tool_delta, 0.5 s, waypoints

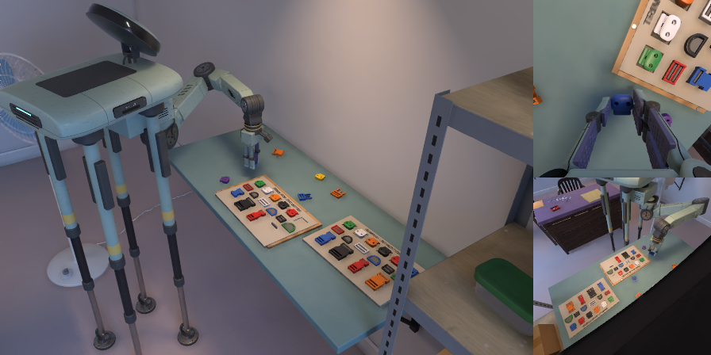R -51 975 1579, 0 100 0, -55 0 -84, 35. Base. Camera 1042, 0 55 83, 100 0 0

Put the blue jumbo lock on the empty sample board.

R619565500500501588465
